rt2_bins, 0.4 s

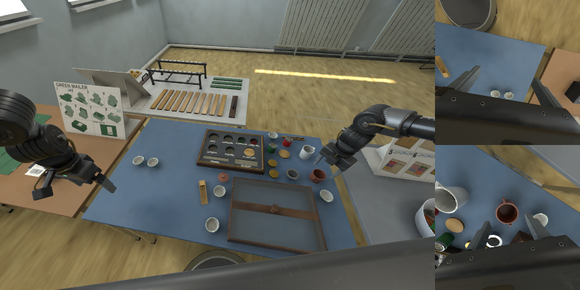R 444 -528 92, 0 1 -100, -91 -42 0, 74. L 399 359 224, 0 0 -100, 31 95 0, 110. Base. Camera 126 -9 693, 65 -7 -76, -11 -99 0

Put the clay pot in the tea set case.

0 128 128 123 128 128 128 84 128 128 128 128 128 128 0 128 128 128
